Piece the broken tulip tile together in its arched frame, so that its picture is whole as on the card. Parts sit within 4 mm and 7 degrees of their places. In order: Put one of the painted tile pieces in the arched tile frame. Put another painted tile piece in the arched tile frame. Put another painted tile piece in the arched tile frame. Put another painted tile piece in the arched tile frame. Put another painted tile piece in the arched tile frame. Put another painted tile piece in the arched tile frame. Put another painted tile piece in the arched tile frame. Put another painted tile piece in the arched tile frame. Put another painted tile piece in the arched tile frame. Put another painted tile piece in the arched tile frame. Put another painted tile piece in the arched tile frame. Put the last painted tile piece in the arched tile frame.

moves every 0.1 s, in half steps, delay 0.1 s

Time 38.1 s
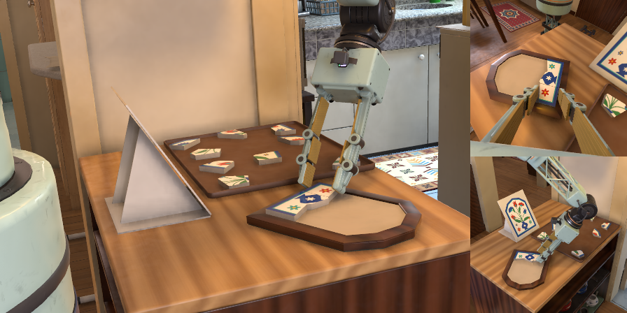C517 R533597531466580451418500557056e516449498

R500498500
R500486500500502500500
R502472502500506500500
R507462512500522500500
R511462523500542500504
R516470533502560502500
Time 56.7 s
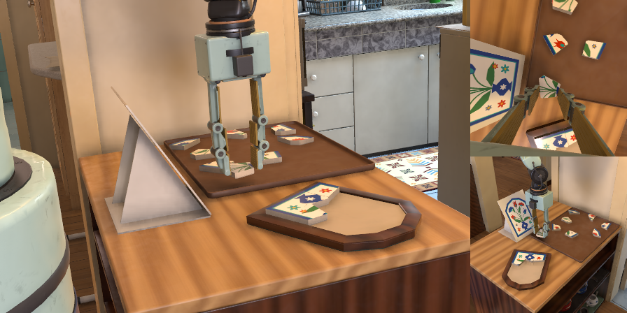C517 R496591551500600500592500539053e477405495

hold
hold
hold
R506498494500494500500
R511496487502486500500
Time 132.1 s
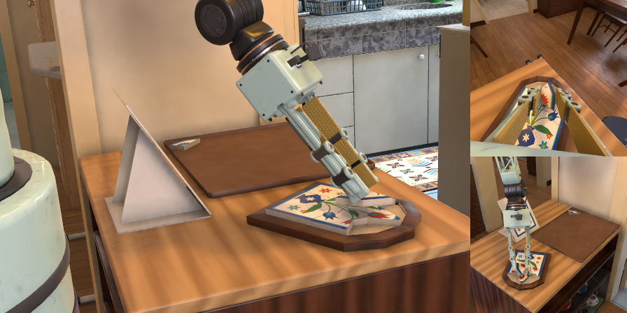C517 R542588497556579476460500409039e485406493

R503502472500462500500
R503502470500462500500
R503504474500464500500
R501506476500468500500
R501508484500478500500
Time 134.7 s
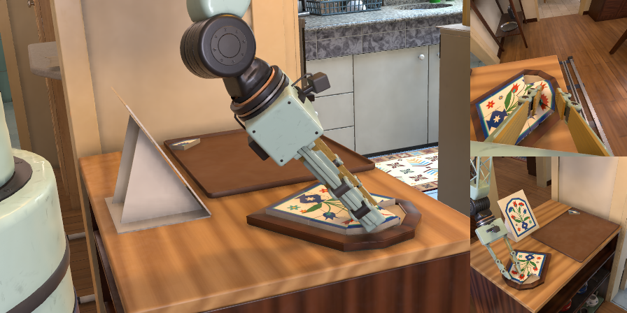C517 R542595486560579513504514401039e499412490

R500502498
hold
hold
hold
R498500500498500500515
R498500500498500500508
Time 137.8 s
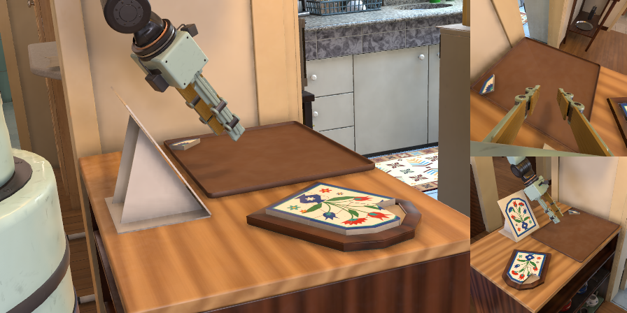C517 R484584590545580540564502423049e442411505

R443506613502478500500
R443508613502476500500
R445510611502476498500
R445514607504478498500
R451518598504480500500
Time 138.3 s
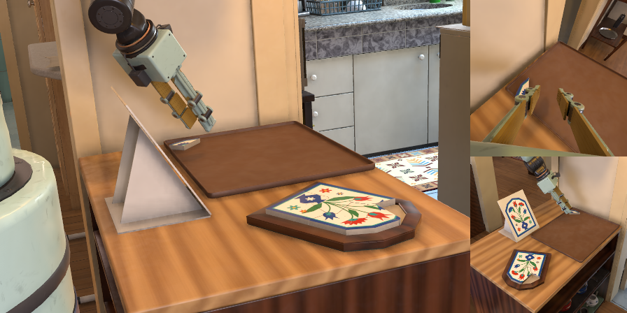C517 R468586619538581545578499437049e434424512

R462520584504484500500
R479520555504488500500
R491520528
R501514512506496500500
hold
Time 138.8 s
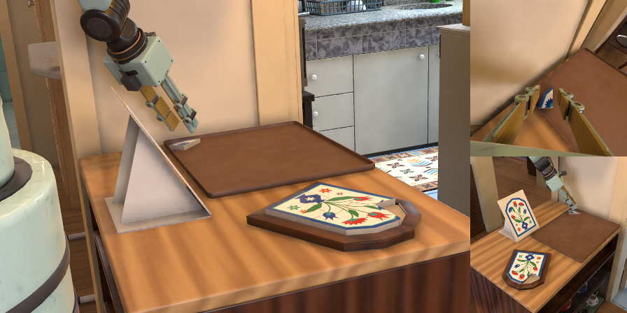C517 R460591634534581548583499444049e432433516

hold
R502502500
R502502500
hold
hold
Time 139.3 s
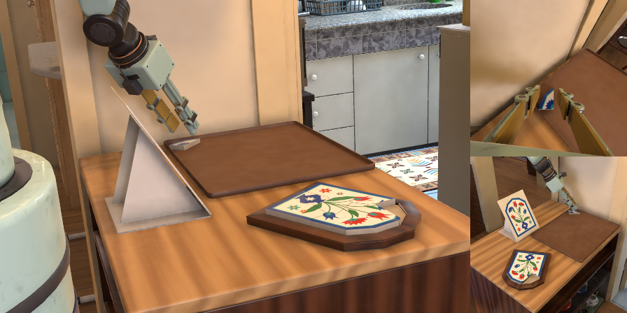C517 R460592635533580550584500445049e432434517

hold
R502510500
R504520500
R504526502
R502522500
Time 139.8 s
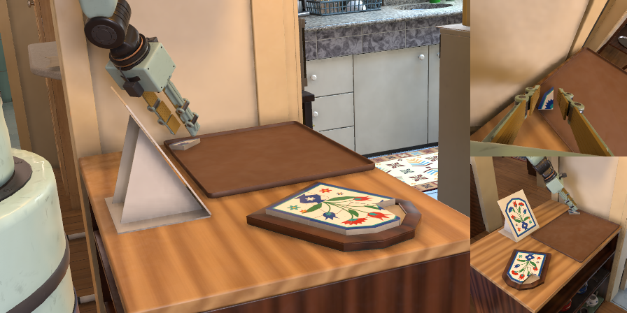C517 R460595635533580550584500445049e433437517

R500516500
R500512500
hold
R500504500
hold
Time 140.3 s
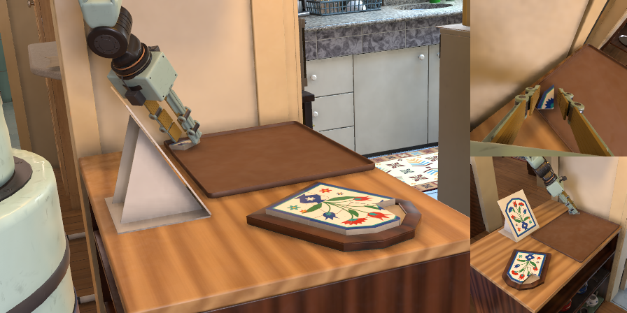C517 R461598635533580550584500445049e433439518

R500502500500500502468
hold
R500498500500500500500
hold
hold
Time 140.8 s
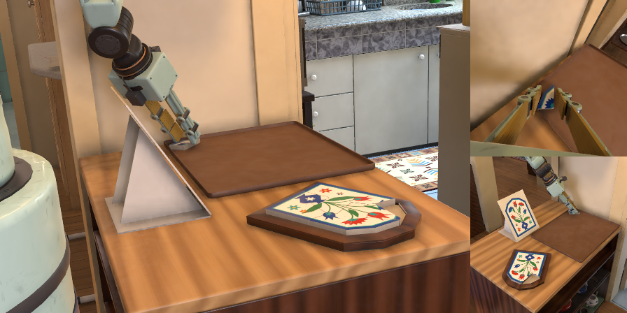C517 R461598635533580550584500445035e433439518

hold
R500498500
R500486500
R504474496500502500500
R517466475500512500500
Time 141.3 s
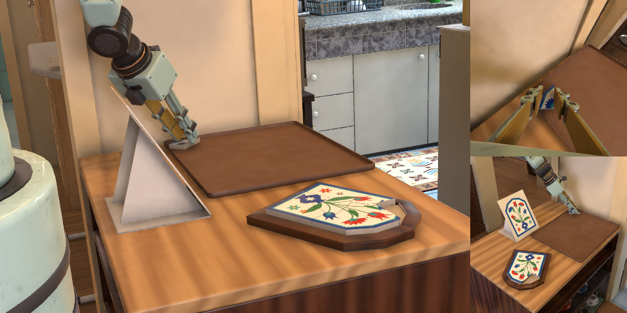C517 R461597635533580550584500445032e433438518

R532468456500520500500
R532480454498520500500
R524490467498518500500
R513498483
R504500494498504498500
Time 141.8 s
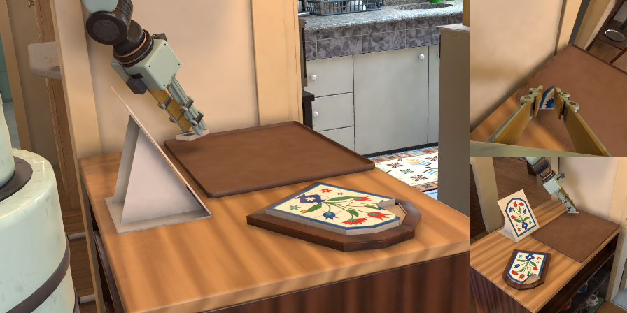C517 R467591627538580546576501435032e434430515

hold
hold
R506498492500506498500
R515498477500512498500
R528494457500520498500
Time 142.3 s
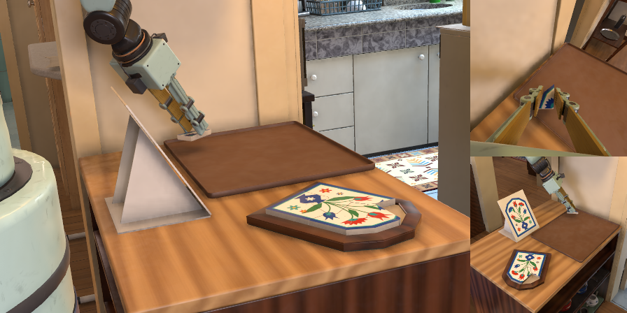C517 R468591625541580544573500432032e433430515

R543492438500530500500
R558490419498540500500
R570490409498548498500
R573494402496550498500
R573496400496550498500
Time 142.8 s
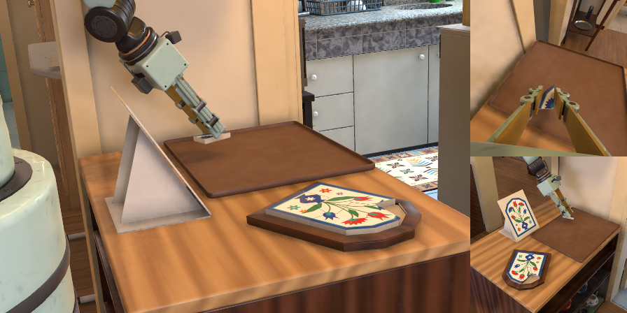C517 R480588608551579532551502414032e436425513

R571494400496552498500
R571494400496552498500
R573496402494552498500
R573498400494550498500
R571498400496550498500
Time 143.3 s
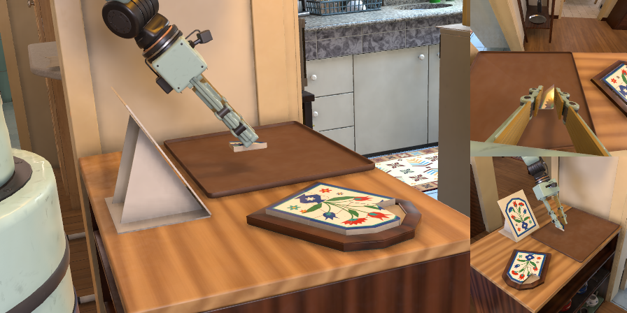C517 R499587581560580507509502400032e444421511

R571498402496550500500
R573498402496552500500
R573500400496552500500
R573502400496550500500
R571500400496548500500
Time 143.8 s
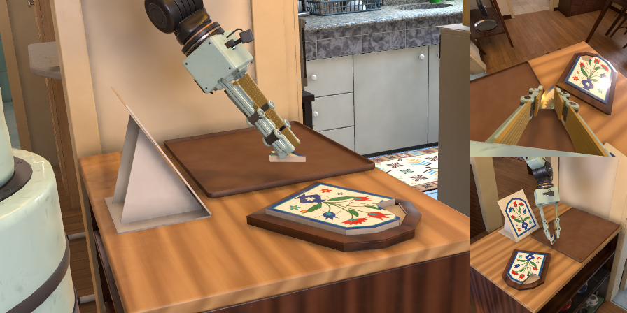C517 R521587552555580477460501408032e464421508

R571500402498550498500
R573502402498550498500
R573504402496548500500
R573502402496548502500
R571502402498548500500
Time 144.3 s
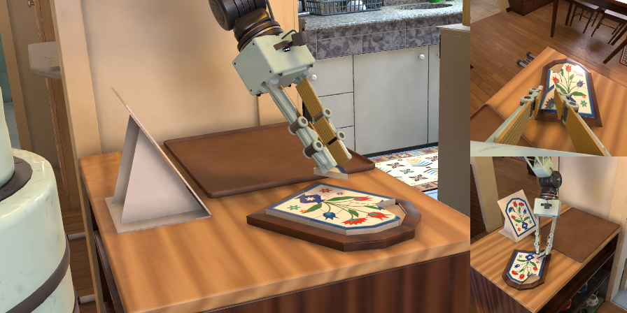C517 R538587529542580457428500431032e481422503

R571506404498548500500
R562508415498542500500
R551508431498534500500
R534508454498522498500
R519512475500512498500
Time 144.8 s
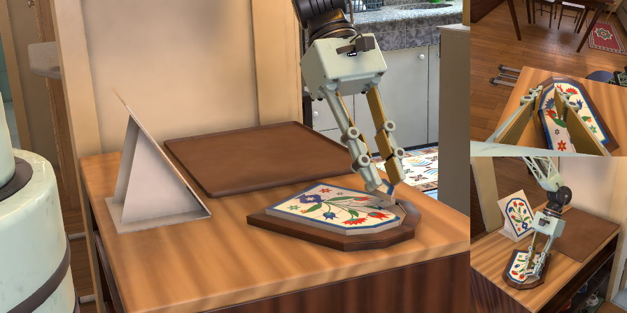C517 R555588506520580443406499465032e505424494

R506510490
R502506498
hold
hold
hold
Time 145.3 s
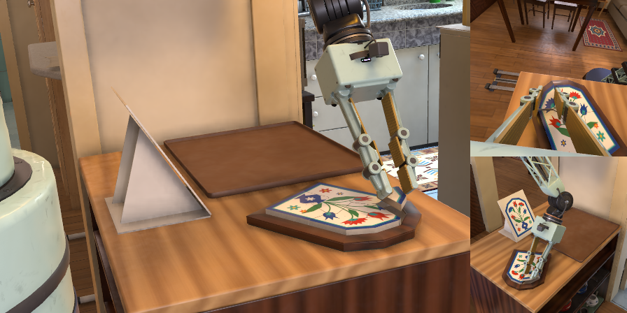C517 R558590502518580442405500470032e509426493

hold
hold
R502508500498500506500
R504514502497498512500
R504516502497500516500
R504510502497500512500
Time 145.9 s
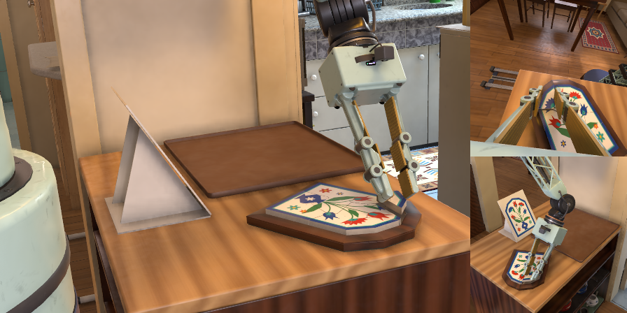C517 R558592503514580441405494469032e510428493

R502508498498500506500
R496506498
R496504500
R498506502
R500506500
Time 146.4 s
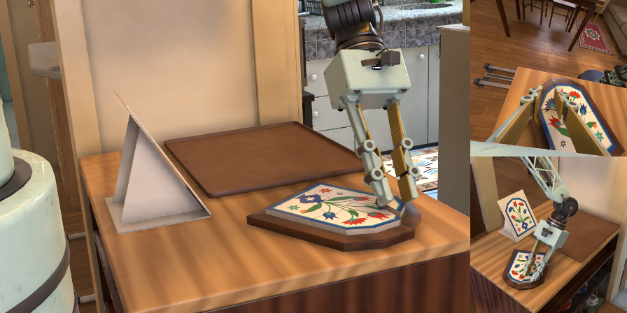C517 R558594503511579440405490470032e513432493

R502504500
hold
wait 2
R500500500500500500514
R500500500500500500508
hold
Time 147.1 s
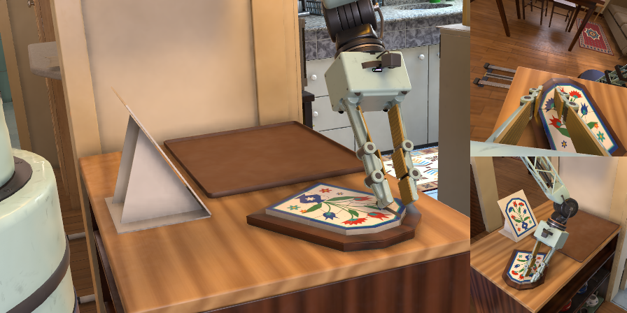C517 R558595503510579440405490470032e513433494

hold
R500498500
R500486500
R498466498
R489436488
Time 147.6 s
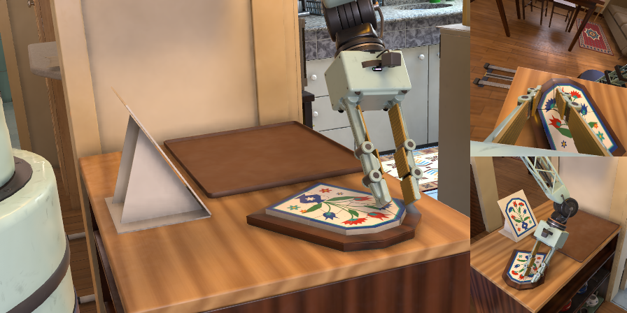C517 R558594503510579440405490470040e513432493

R479414477500500500540
R472402469500500500540
R470406467498502502540
R477432475496502502540
R485458483496502502540
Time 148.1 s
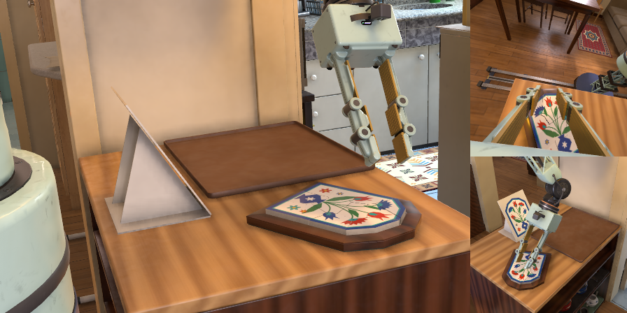C517 R553572497511580442405491469051e506410485

R494480492496502502540
R498492496496502502540
R500500500496502502540
R500500498498500500540
R500500498498500500527
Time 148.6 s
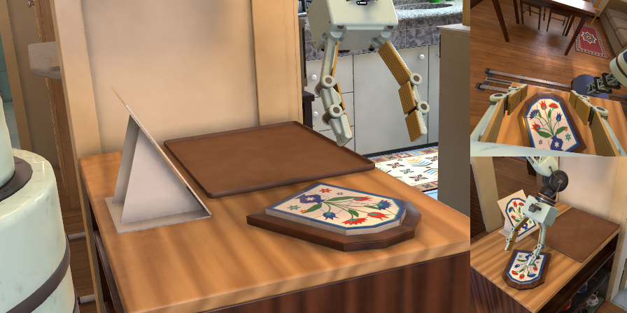C517 R551567494510580440405489470122e505406483

hold
R500502502500500500500
R500498500
hold
hold
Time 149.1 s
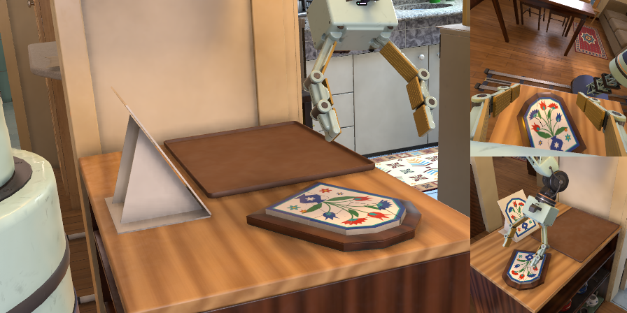C517 R551566494510579440405489469149e505406483

hold
hold
hold
hold
hold
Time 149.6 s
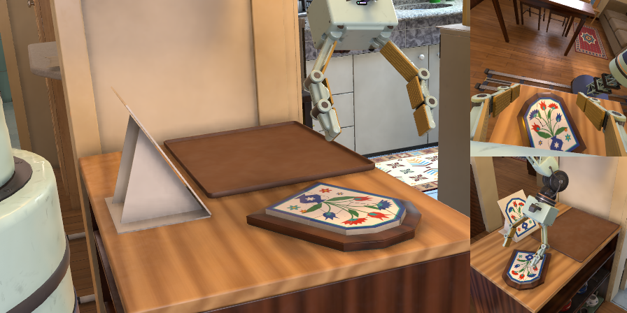C517 R551566494510580440405489469149e505406483

hold
hold
hold
hold
hold
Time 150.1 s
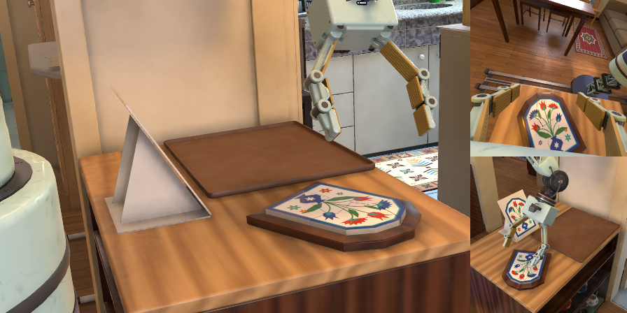C517 R551566494510579440405489469149e505406483

done
